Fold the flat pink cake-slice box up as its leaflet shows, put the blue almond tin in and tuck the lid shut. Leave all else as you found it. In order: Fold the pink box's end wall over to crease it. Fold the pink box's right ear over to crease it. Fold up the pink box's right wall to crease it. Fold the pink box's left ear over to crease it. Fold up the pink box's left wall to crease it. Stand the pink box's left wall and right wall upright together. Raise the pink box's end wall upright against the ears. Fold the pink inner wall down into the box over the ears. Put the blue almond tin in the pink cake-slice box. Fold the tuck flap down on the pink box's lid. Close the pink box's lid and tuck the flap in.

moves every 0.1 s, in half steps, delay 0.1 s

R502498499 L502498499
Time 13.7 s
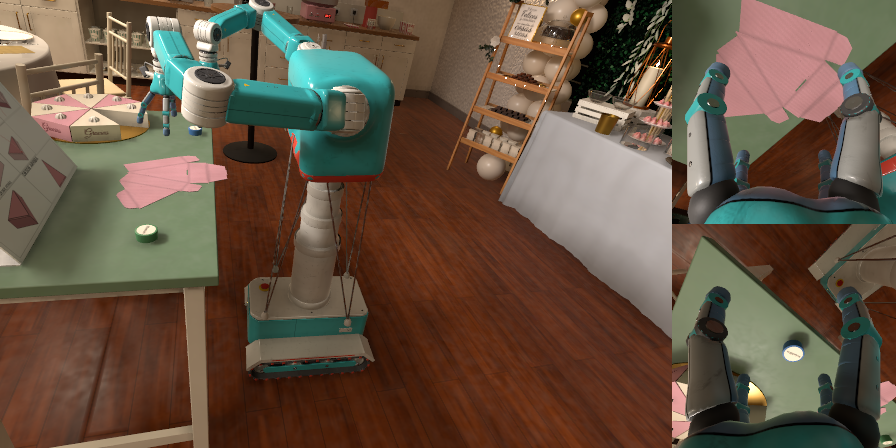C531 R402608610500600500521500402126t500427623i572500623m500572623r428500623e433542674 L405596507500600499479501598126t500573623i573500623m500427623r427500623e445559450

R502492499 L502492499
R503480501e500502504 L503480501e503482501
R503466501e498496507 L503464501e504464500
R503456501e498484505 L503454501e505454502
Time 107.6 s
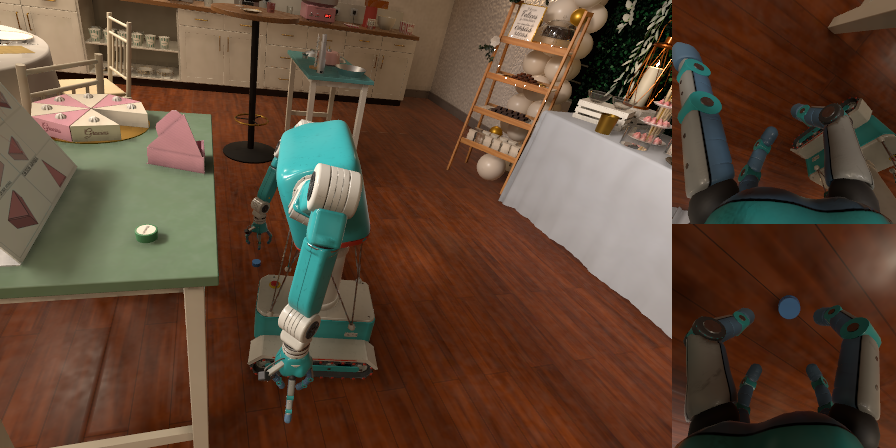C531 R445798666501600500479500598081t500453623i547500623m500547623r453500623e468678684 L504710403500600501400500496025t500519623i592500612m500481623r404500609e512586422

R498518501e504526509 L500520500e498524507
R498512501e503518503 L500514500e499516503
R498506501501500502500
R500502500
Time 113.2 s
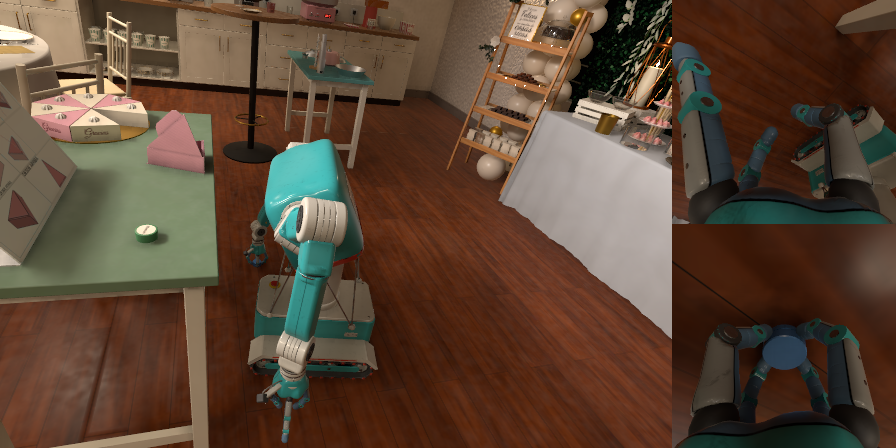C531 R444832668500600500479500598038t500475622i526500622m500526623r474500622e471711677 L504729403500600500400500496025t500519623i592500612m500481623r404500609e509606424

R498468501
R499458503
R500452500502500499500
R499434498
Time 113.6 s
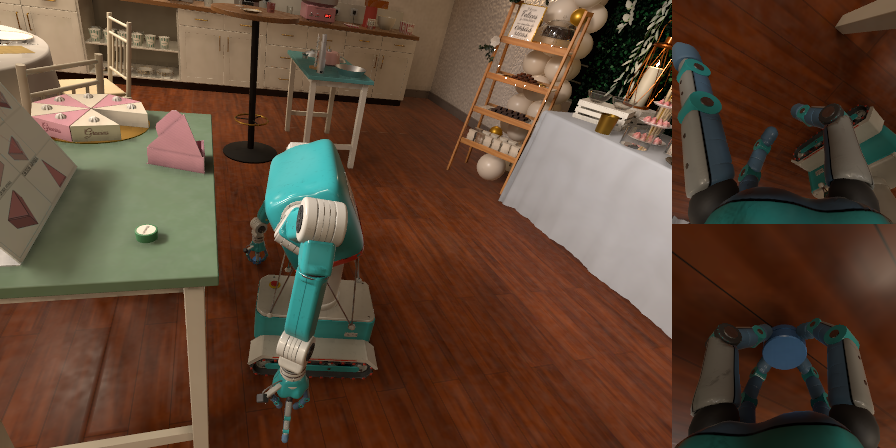C531 R443827668500600500479500598038t500475622i526500622m500526623r474500622e472707681 L504729403500600500400500496025t500519623i592500612m500481623r404500609e509606424

R499416492
R501404491
R500400489
R499398487
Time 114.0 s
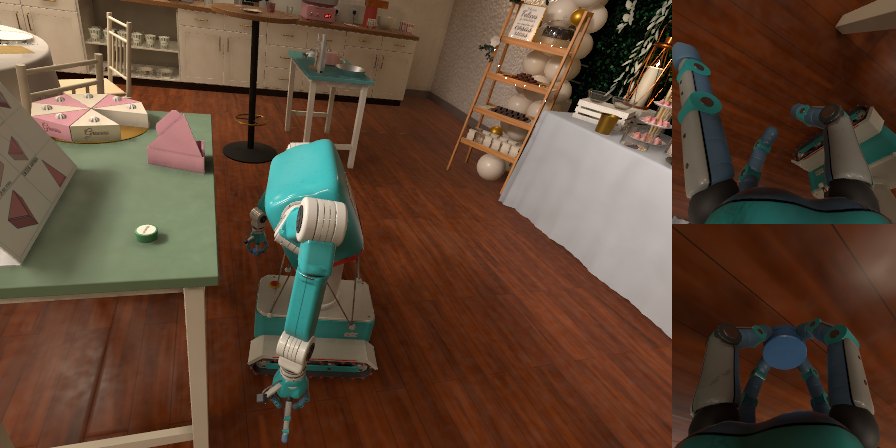C531 R443810667500600501479499598038t500475622i526500622m500526623r474500622e474695691 L504729403500600500400500496025t500519623i592500612m500481623r404500609e509606424

R499398487
R500398489
R500398489
R500398489
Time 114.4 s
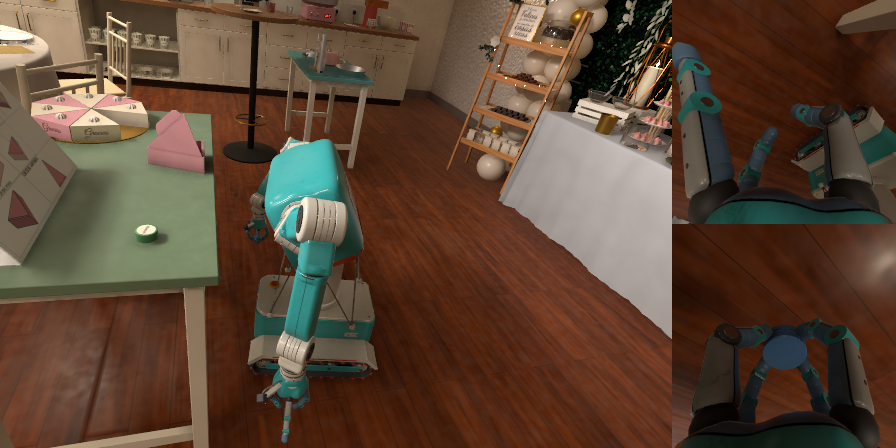C531 R443788665500600500479500598038t500475622i526500622m500526623r474500622e474678698 L504729403500600500400500496025t500519623i592500612m500481623r404500609e509606424

R499400487
R500406489
R501416491
R502448493
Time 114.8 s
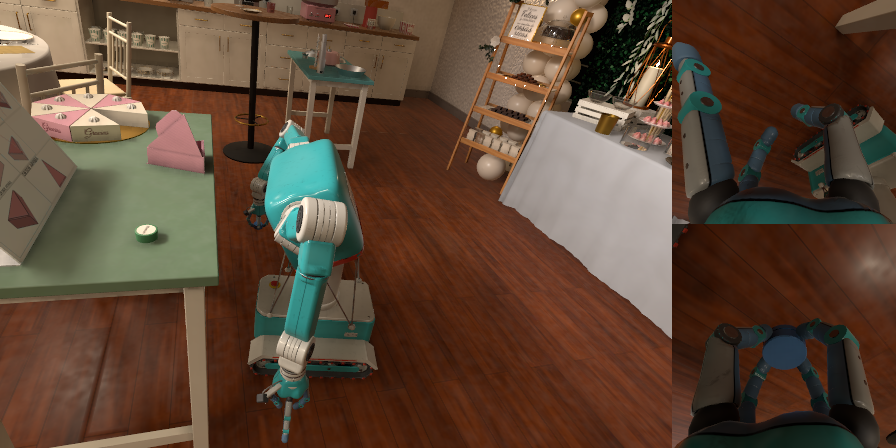C531 R443767662500600501479500598038t500475622i526500622m500526623r474500622e471659701 L504729403500600500400500496025t500519623i592500612m500481623r404500609e509606424

R501482497
hold
hold
hold
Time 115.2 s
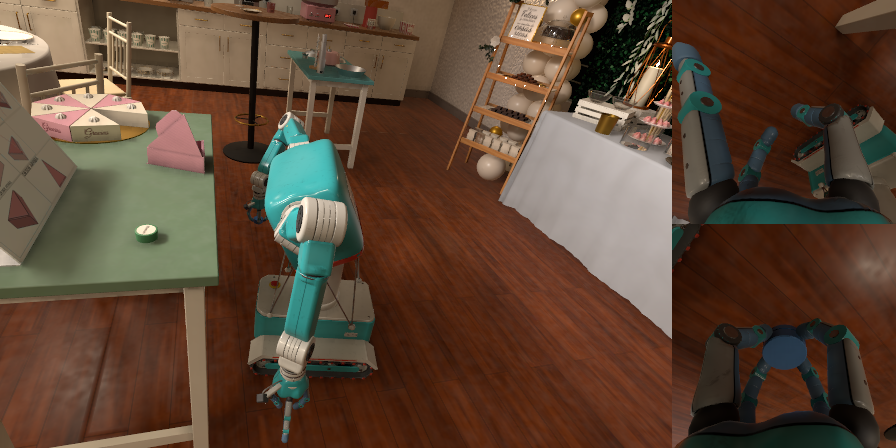C531 R444761662500600500479500598038t500475622i526500622m500526623r474500622e470652701 L504729403500600500400500496025t500519623i592500612m500481623r404500609e509606424

hold
R498498501
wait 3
R500496500
R500492500e502494499 L500492500e501496497
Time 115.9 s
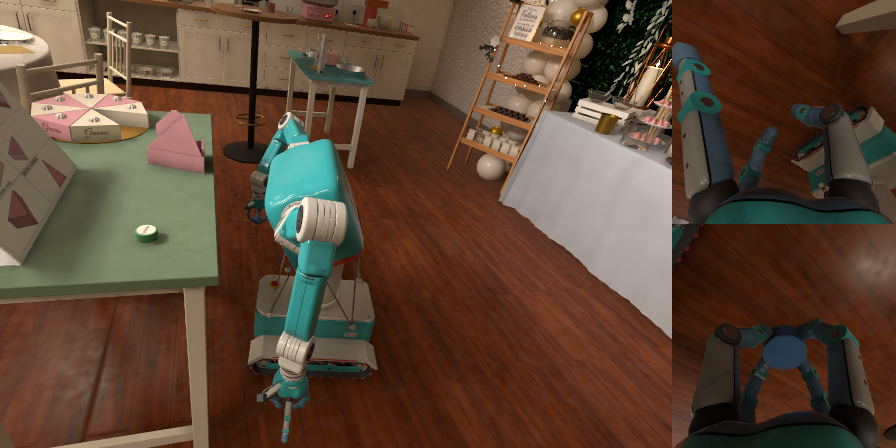C531 R443761662501600500479500598038t500475622i526500622m500526623r474500622e470653701 L504729403500600500400500496025t500519623i592500612m500481623r404500609e509606424

R498484501501500502500e506488500 L500484500e503488497
R498476501e511486502 L500478500501500502500e503480497
R500472500e514482503 L500474500e503476497
R500466500498500501500e516478502 L500466500e505470496
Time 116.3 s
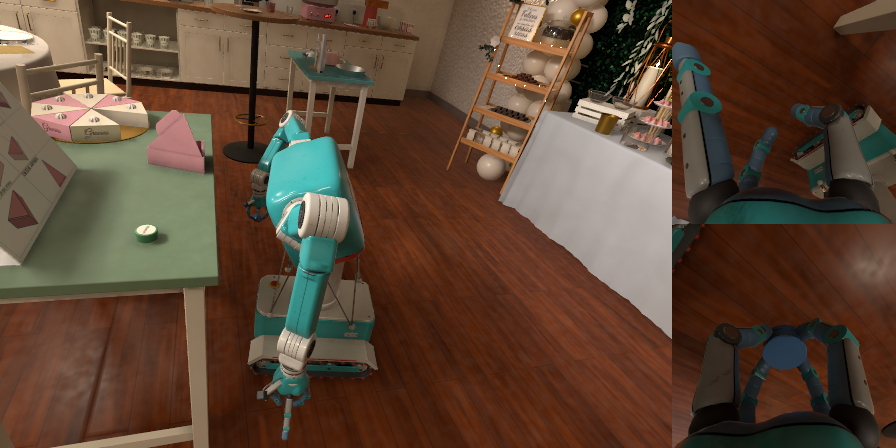C531 R443758662500600501479499598038t500475622i526500622m500526623r474500622e471650701 L504725403499600500400499496025t500519623i592500612m500481623r404500609e509603424

R500458500e518472502 L500460500e505462496
R500452500e518468502 L500454500e506458498
R500448500e516464502 L500450500e507454502
R500446500e515460501 L501446502e508452503
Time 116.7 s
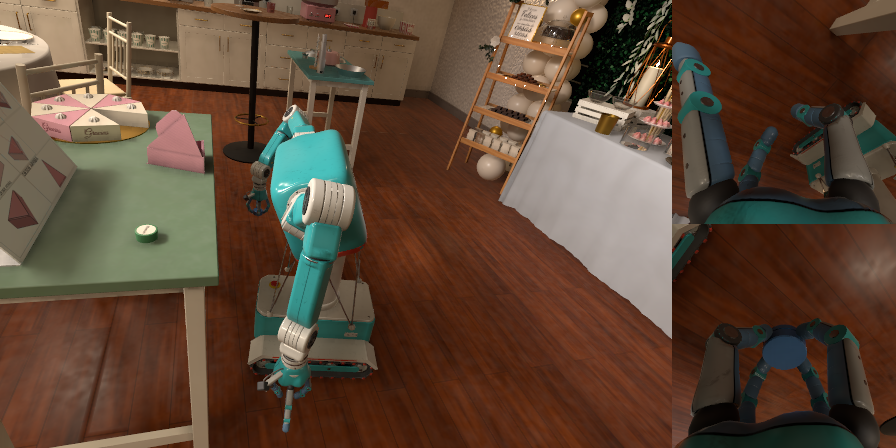C531 R443749662499600500479500598038t500475622i526500622m500526623r474500622e474644701 L504716403499600500400499496025t500519623i592500612m500481623r404500609e511595424

R500450500e515464501 L500450500501500502500e507454502
R500456500e515470501 L500456500e506458498
R502456499e515470501 L500456500e506460498
R500456500501500502500e513470501 L502458499e503460497
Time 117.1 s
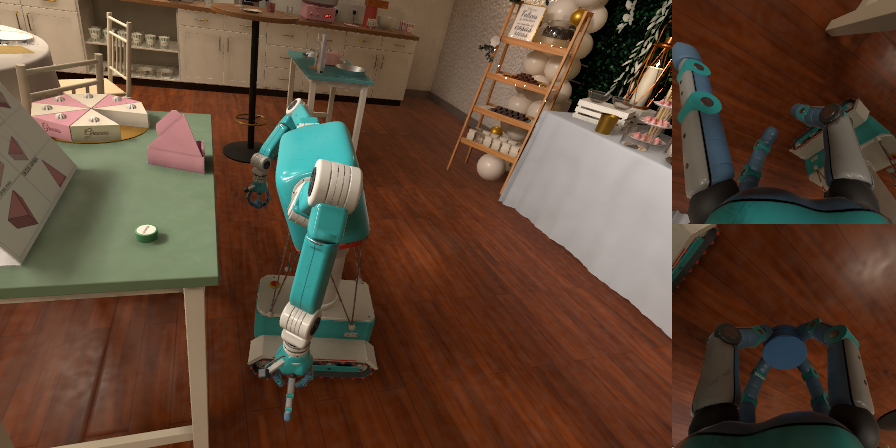C531 R442738662499600500479500598038t500475622i526500622m500526623r474500622e478636702 L504706403498600500400498496025t500519623i592500612m500481623r404500609e512585424

R503458501e513470501 L502460499e503462497
R500460500e513472499 L500460500e505462496
R500458500e513470499 L500456500e506460498
R500454500e511468500 L500454500e506458498
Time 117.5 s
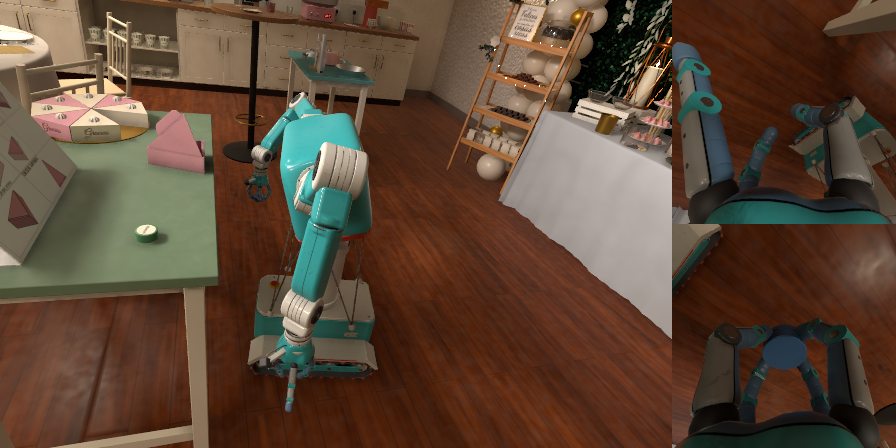C531 R442730662498600500479500598038t500475622i526500622m500526623r474500622e480629702 L504697403498600500400498496025t500519623i592500612m500481623r404500609e514577424

R502456499e511468500 L501458502e503460497
R502454499e511468500 L503456501e504458499
R500456500e511468500 L502456499e506460498
R501458502e511470500 L500458500e506460498
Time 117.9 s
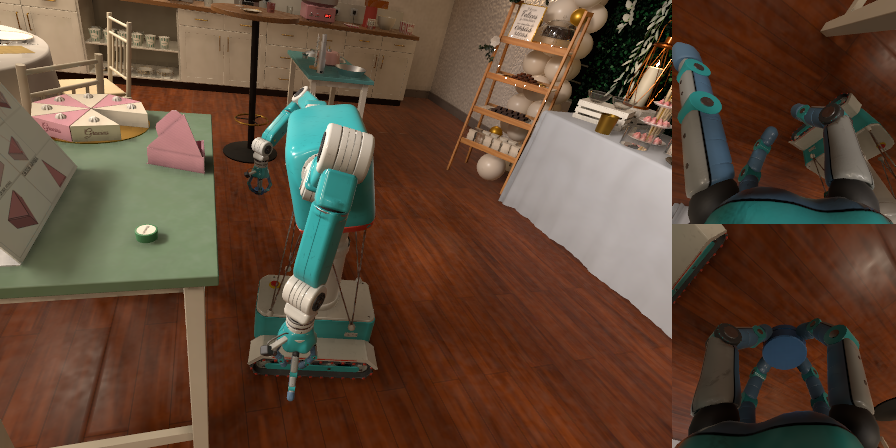C531 R443720662499600500479500598038t500475622i526500622m500526623r474500622e483622702 L504688403498600500400498496025t500519623i592500612m500481623r404500609e515567423

R500458500e508470499 L500460500e503462497
R502454499t500521490m500467480e508466499 L500456500e504458500
R500458500e508468499 L500458500e504460499
R502458499e508468499 L503456501e504460499
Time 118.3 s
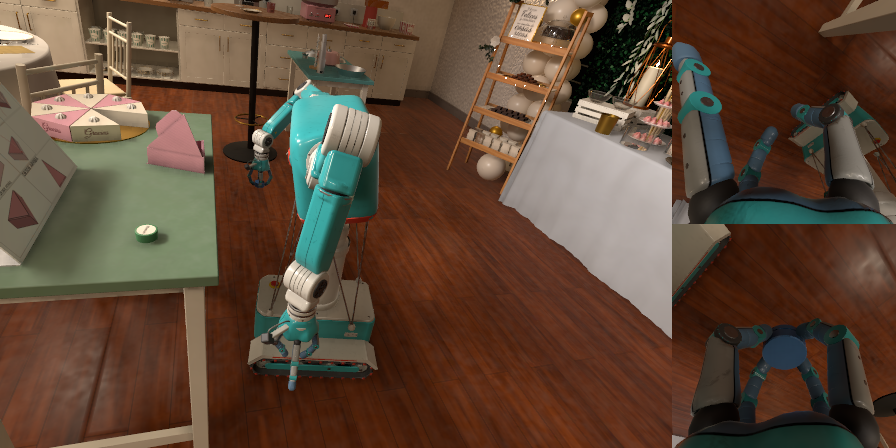C531 R443711662498600500479499598038t500475622i526500622m500526622r474500622e485615702 L504679403498600500400498496025t500519623i592500612m500481623r404500609e516559423

R500456500e506466500 L502456499e506460498
R501456502e506466500 L500458500e506460498
R502458499499500498500e506468500 L500460500e503462497
R502456499e506466500 L500456500e504458499
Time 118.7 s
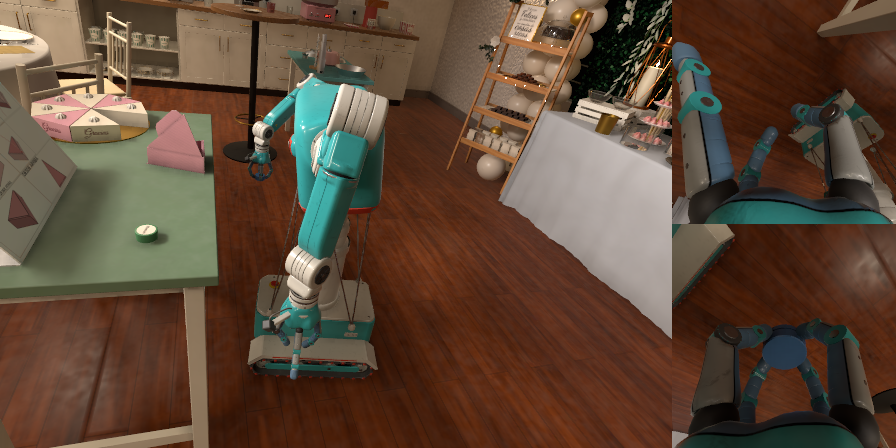C531 R443703662499600500479500598038t500475622i526500622m500526622r474500622e487607702 L504671403498600500400498496025t500519623i592500612m500481623r404500609e517550423

R500456500e506466500 L500456500e504458499
R501456502e506466500 L502454499e504458500
R503458501e506466500 L502458499e504460499
R502456499e506464498 L500456500e504460499
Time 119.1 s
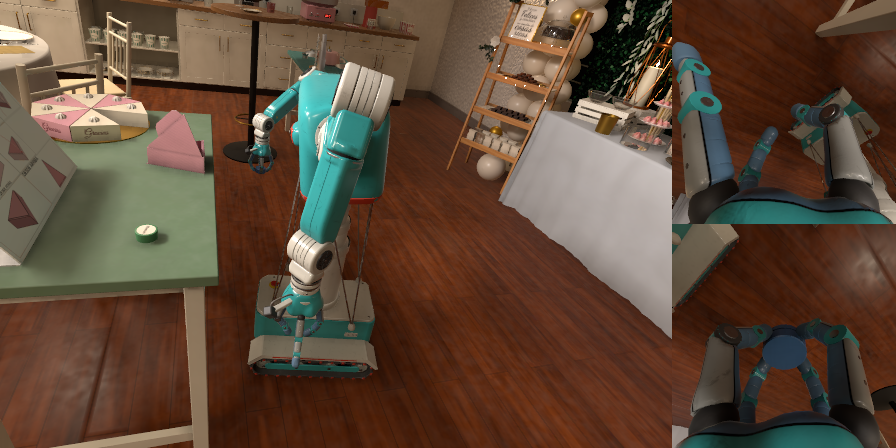C531 R443694662499600500479500598038t500475622i526500622m500526622r474500622e488600702 L504661403498600500400498496025t500519623i592500612m500481623r404500609e518541423

R502456499e504464499 L500456500e506460498
R500456500e504464499 L502456499e504460499
R500456500e504466499 L500456500e504460499
R500458500e504466499 L500458500e504460499
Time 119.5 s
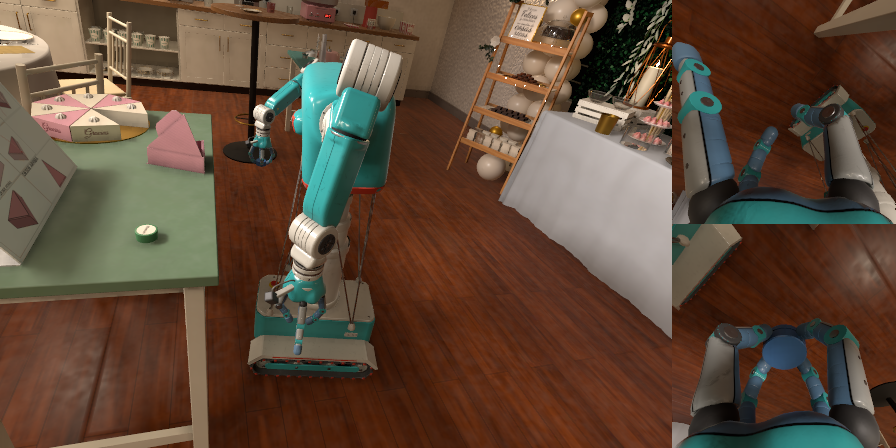C531 R443685662499600500479500598038t500475622i526500622m500526622r474500622e489592701 L504652403498600500400498496025t500519623i592500612m500481623r404500609e519532423

R500456500e504464499 L500458500e504460499
R502456499e504464499 L503456501e504460499
R502456499e504462499 L503454501e504458499
R503454501e504462499 L501454502e502458499
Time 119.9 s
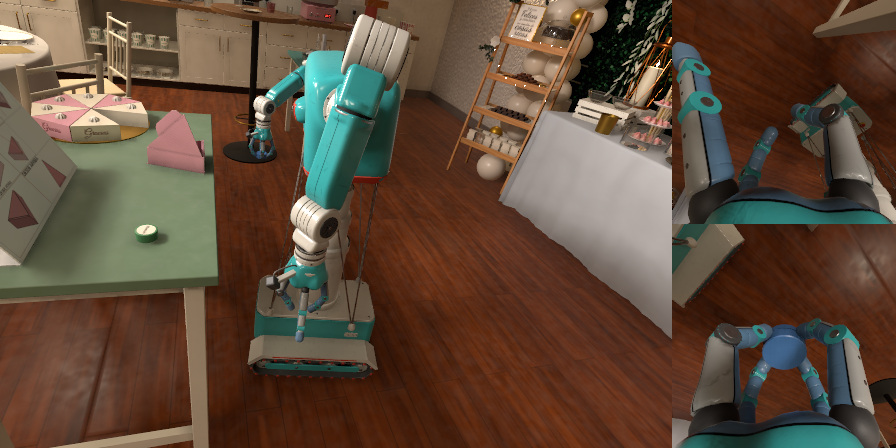C531 R443676662499600500479500598038t500475622i526500622m500526622r474500622e490584701 L504643403498600500400498497025t500519623i592500612m500481623r404500609e520523422

R500456500e502464499 L500458500e501460497
R500458500e502464499 L500458500e501462497
R500460500e501466497 L502460499e501462497
R503466501e501470497 L502464499e500466494
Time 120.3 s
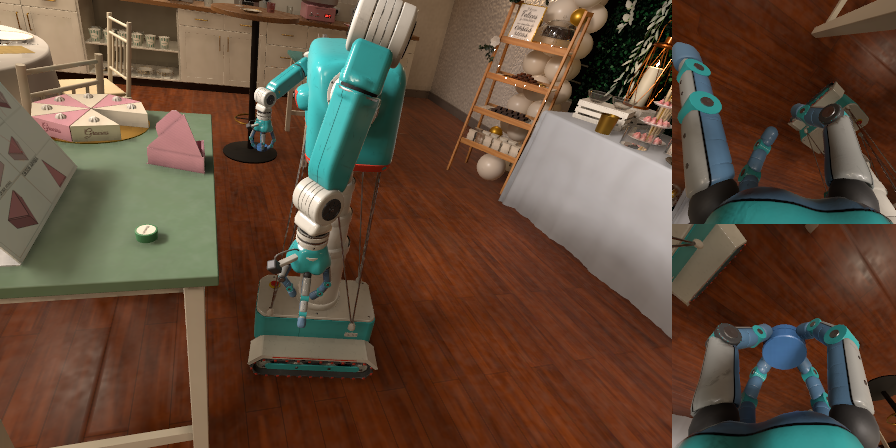C531 R443667662499600500479500598038t500475622i526500622m500526622r474500622e491576701 L504634403499600500400499497025t500519623i592500612m500481623r404500609e520514422

R503472501e501476497 L500472500e500474494
R500478500e501482497 L500478500499500498500e500480496
R502484499499500498500 L500484500e499488498
L500490500e500494500
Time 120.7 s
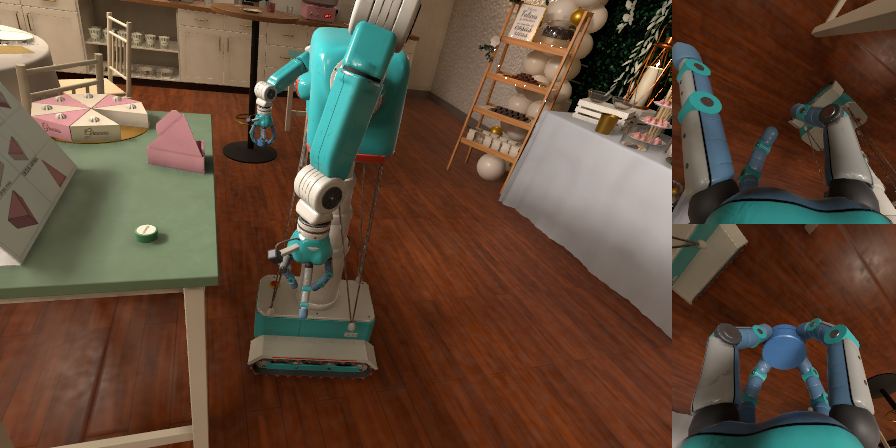C531 R443662662500600500479500598038t500475622i526500622m500526622r474500622e491570701 L504629403499600500400499497025t500519623i592500612m500481623r404500609e520508421

R500494500 Le501498502
hold
hold
hold
hold
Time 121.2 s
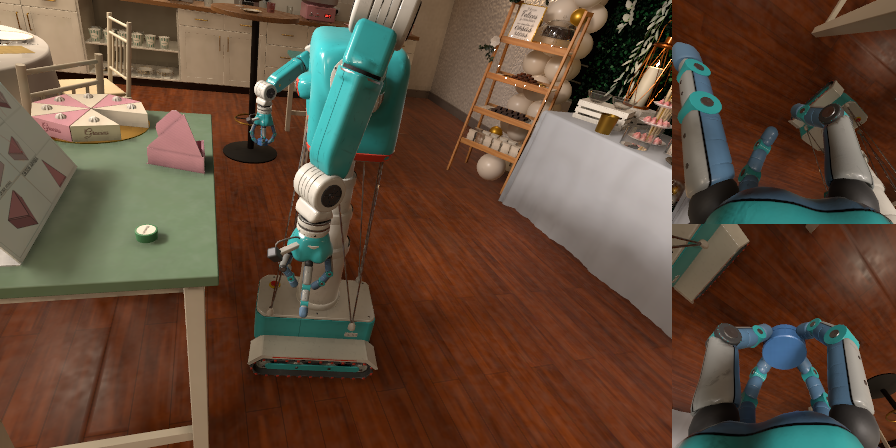C531 R443661662500600500479500598038t500475622i526500622m500526622r474500622e491569701 L504629403500600500400500497025t500519623i592500612m500481623r404500609e520507421

R500490500e502496499 L502490499e500492500
R500474500e504482499 L500476500e502478499
R500458500e504466499 L500460500e503462501
R502450499e503458501 L502450499e503454503
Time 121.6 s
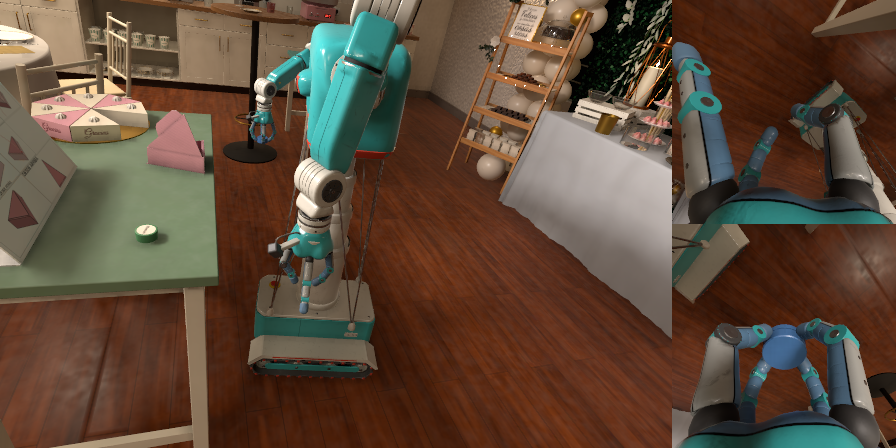C531 R443658662500600500479500598038t500475622i526500622m500526622r474500622e492567701 L504625403499600500400499497025t500519623i592500612m500481623r404500609e520505421

R502448499e503456501 L502446499e506452504
R501454502e502460499 L501452502e503456501
R501466502e501468497 L501466502e498468494
R502484499 Le497486493
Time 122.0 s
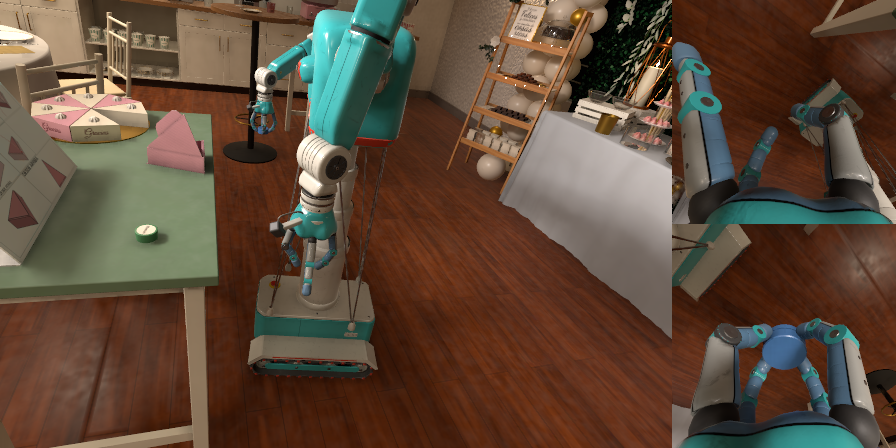C531 R443648662500600500479500598038t500475622i526500622m500526622r474500622e492558701 L504615403500600500400500497025t500519623i592500612m500481623r404500609e521495422

hold
hold
hold
hold
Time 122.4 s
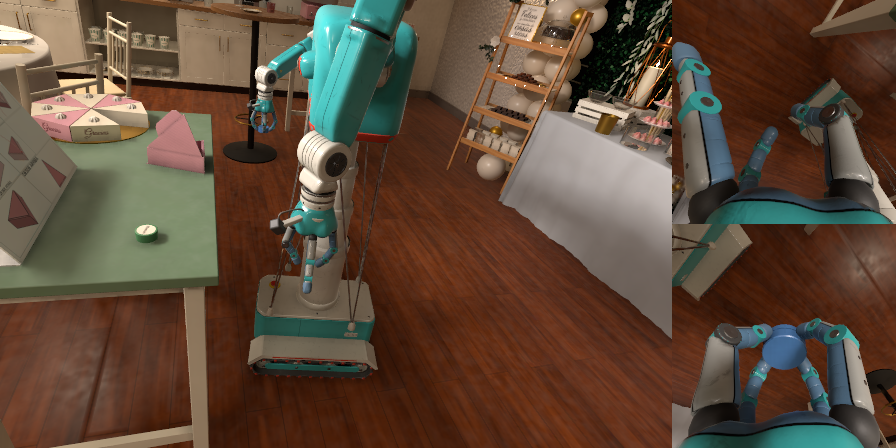C531 R443647662500600500479500598038t500475622i526500622m500526622r474500622e492556700 L504615403500600500400500497025t500519623i592500612m500481623r404500609e521493421

Lt500511500i506500495m500490500r505500503
Lt500521501m500488501r515500510
Lt500529503i506500494m500487502r516500511
Lt500529500i505500495m500486501r517500509
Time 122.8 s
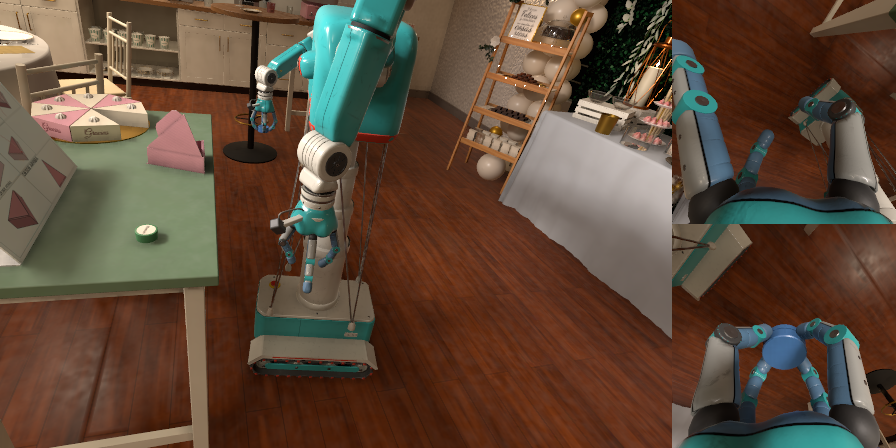C531 R443647662500600500479500598038t500475622i526500622m500526622r474500622e492556700 L504615403500600500400500497048t500534624i596500609m500472624r413500615e521493421

Lt500529496m500487500r516500507
Lt500528492i504500496m500487499
Lt500525491m500487499r511500503
Lt500518493i502500498m500490499r509500502
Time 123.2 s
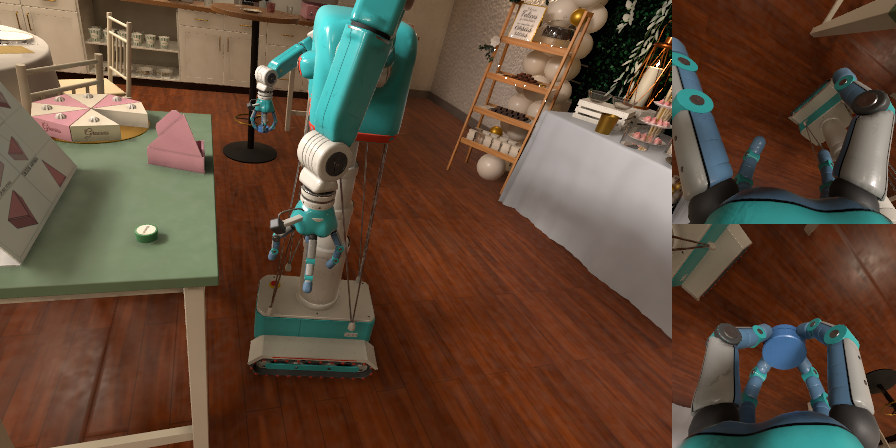C531 R443647662500600500479500598038t500475622i526500622m500526622r474500622e492556700 L504615403500600500400500497101t500571620i599500606m500457624r430500623e521493421

Lt500512495i500500499r508500501
Lt500509496r507500500
Lt500508496i499500501r506500500
Lt500508495m500499500r506500500
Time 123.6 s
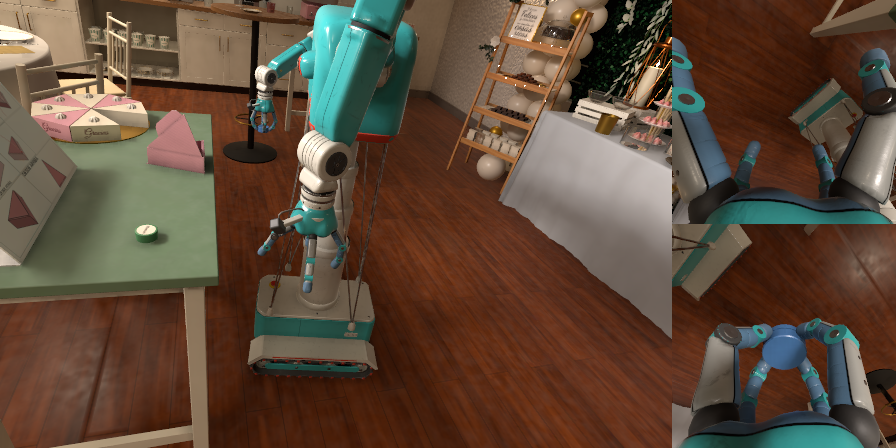C531 R443647662500600500479500598038t500475622i526500622m500526622r474500622e492556700 L504615403500600500400500497126t500589613i597500607m500450623r440500624e521493421

R499494498497502499500 L496494501501502502500t500508494r506500499
R492472484486506491500 L471478513502510506500t500505495r506500499
R482446470470510484500 L444460526504520511500
R475428463460514479500 L426448535506526515500
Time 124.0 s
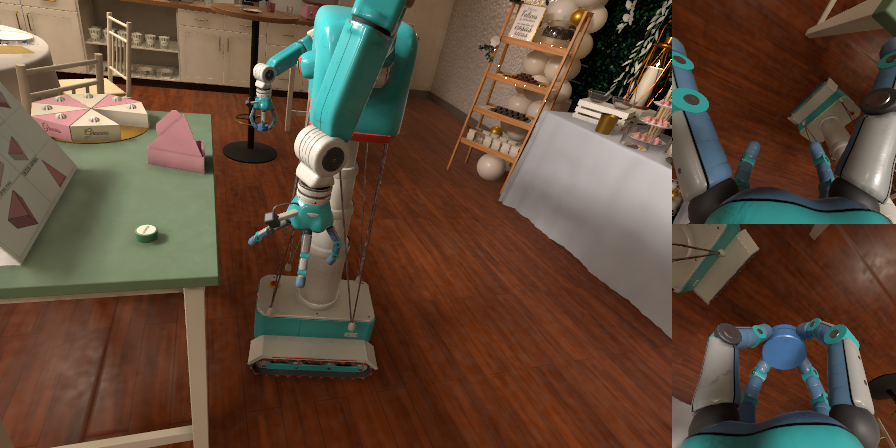C531 R442643659505600492482508598038t500475622i526500622m500526622r474500622e492555700 L500612405497600501400497502126t500597606i599500606m500449623r448500623e521492422

R475422456454516475500 L420442537506528517500
R473420453452516476500 L418442538508530516500
R474420454452516476500 L418442538508530516500
R474422454452516476500 L416442539506530517500
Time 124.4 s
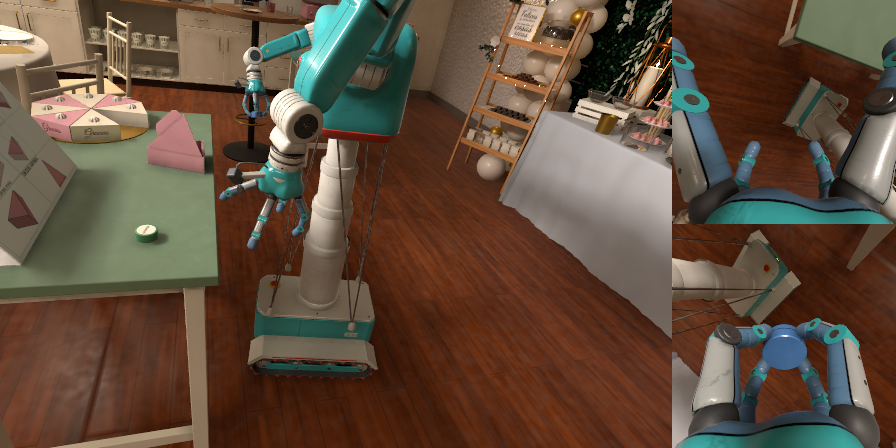C531 R437627649519589459497542591038t500475622i526500622m500526622r474500622e488552700 L482600413486599508404484523126t500598606i599500606m500449623r449500623e526487426

R476422454452516476500 L418442538506530517500
R476422454452516476500 L418442538506530517500
R475424452454516475500 L416442539506528517500
R473438446458514475500 L416442539506528517500
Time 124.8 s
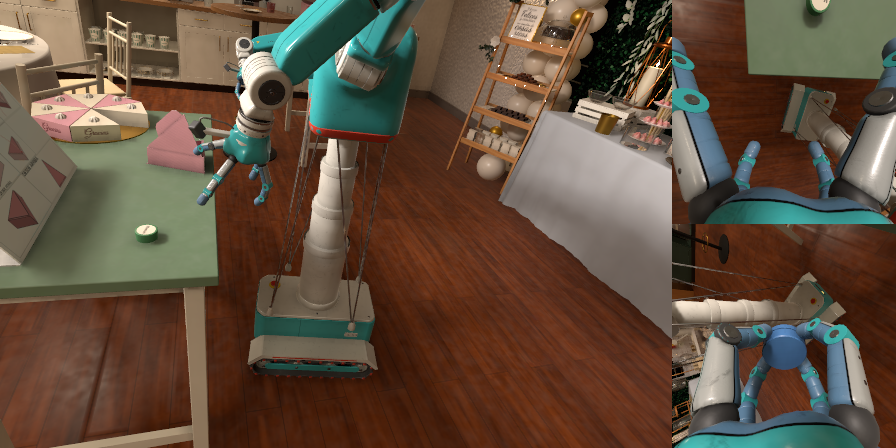C531 R432610639526565429518569570038t500475622i526500622m500526622r474500622e485555698 L464588422477596516414472542126t500598606i599500606m500449623r449500623e529488426

R472454440462512478500 L418442538508530516500
R474468433465512481500 L422444541508530516500
R473478429468512484500 L427450550507530519500
R472484427471512486500 L441464570508534521500
